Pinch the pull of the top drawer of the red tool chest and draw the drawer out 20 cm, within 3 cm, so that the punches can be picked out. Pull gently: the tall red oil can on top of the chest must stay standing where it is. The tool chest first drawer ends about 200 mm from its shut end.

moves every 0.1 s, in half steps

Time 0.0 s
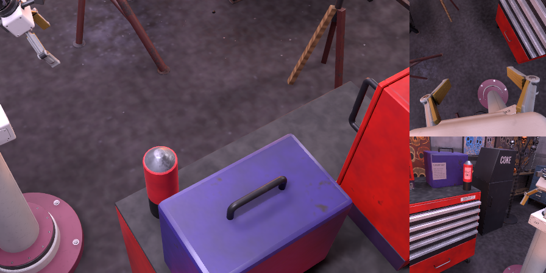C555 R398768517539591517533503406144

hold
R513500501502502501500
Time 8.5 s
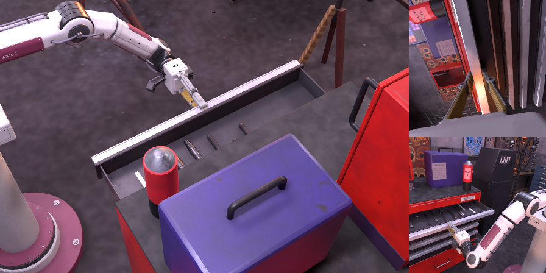C555 R504812498553499415500600499025

R473496544
R479496534
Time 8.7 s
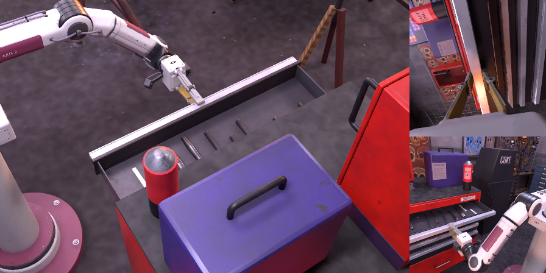C555 R502812501553499415500600499025

R484496525
hold
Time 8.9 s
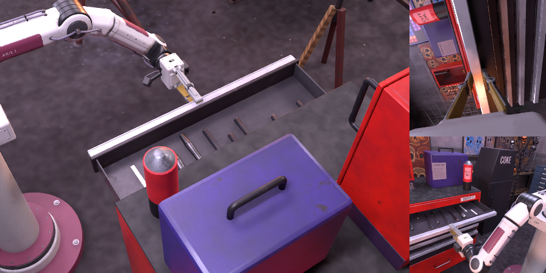C555 R501812503553499415500600499025

hold
hold
hold
R500500500500500500500
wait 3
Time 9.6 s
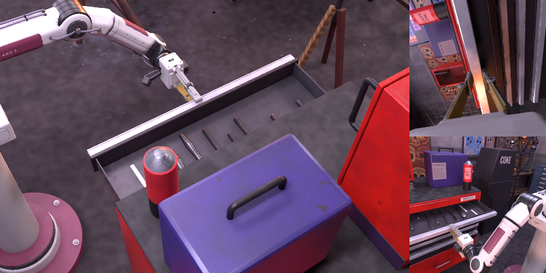C555 R501812503553499415500600499025

R500500500500500500531
hold
hold
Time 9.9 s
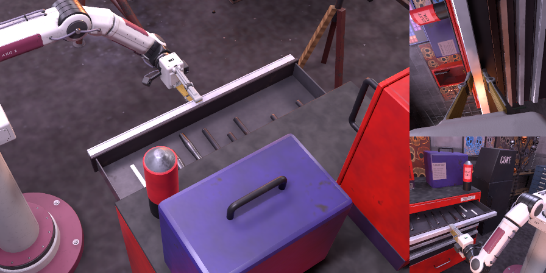C555 R501812503553499415500600499025

hold
hold
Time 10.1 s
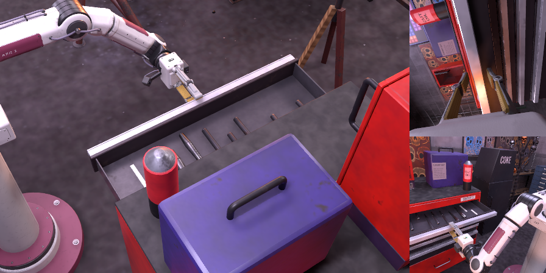C555 R501811503553499415501600499056

hold
R499500502500500500540
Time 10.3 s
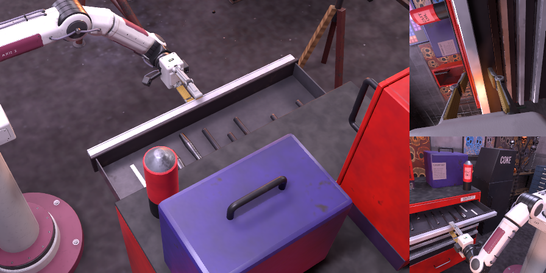C555 R501811503553499415501600499056

R492500509500500500540
R485496523502500501540
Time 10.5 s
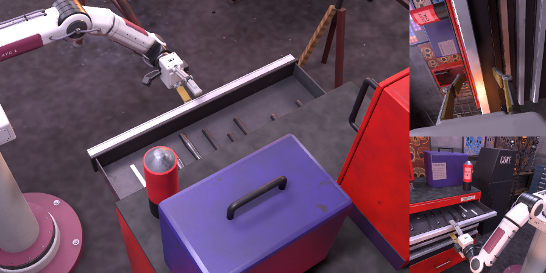C555 R501811503553499415501600499095

R475494541503500502540
R467492555507500504540
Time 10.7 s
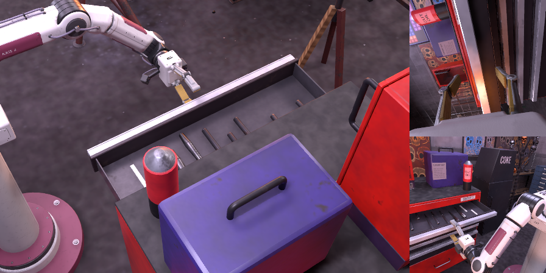C555 R499811506553500416500600500099

R459490564514500508540
R457484572518500512525
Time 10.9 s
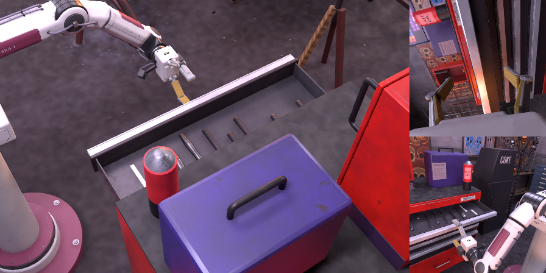C555 R496811511554503416499600502139

R457480568523500515500
R463480562523502515500
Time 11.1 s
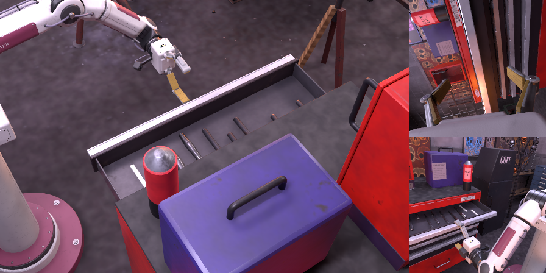C555 R493809516554509416495600508144

R471482548523502513500
R479488534517502510500
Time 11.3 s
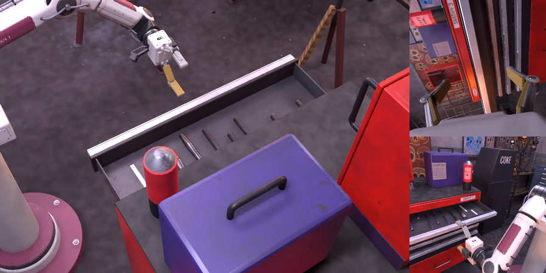C555 R490808520553517417491599514144

R487492520
R494496510507500504500
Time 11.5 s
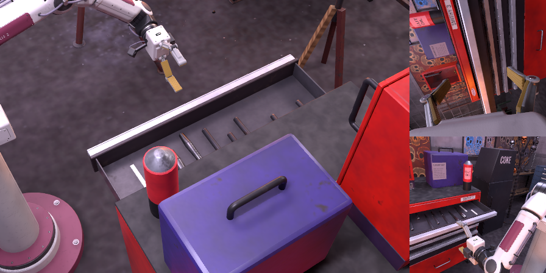C555 R489807522552521417489598518144

hold
hold
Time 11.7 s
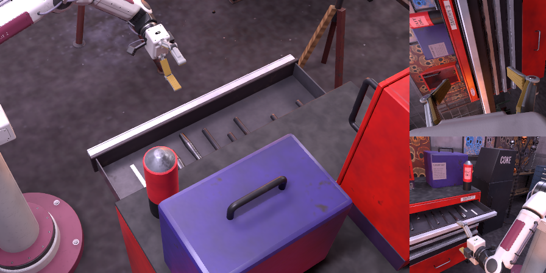C555 R489807523552522418488597519144

hold
hold
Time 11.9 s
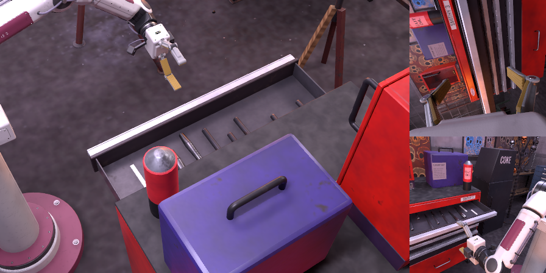C555 R489807523552523418488597519144

hold
hold
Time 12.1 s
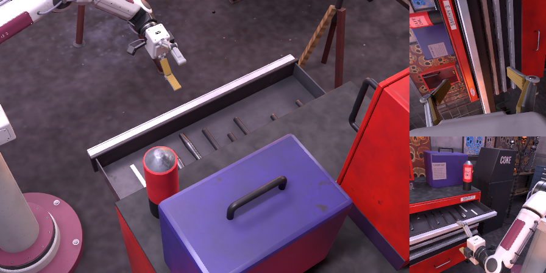C555 R489807523552523418488597519144

hold
hold
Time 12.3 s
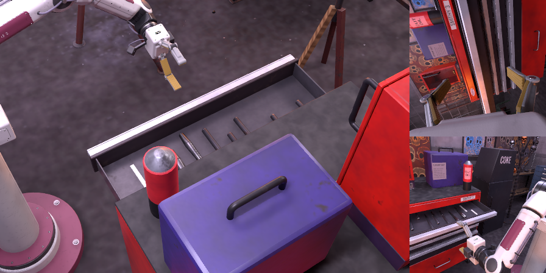C555 R489807523552523418488597519144

hold
hold
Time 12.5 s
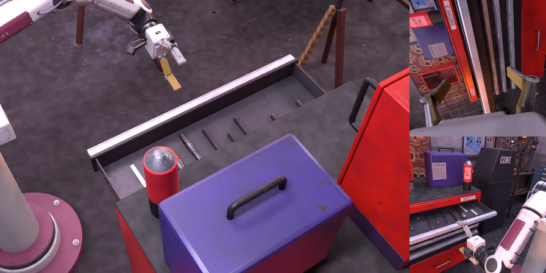C555 R489807523552523418488597519144

done
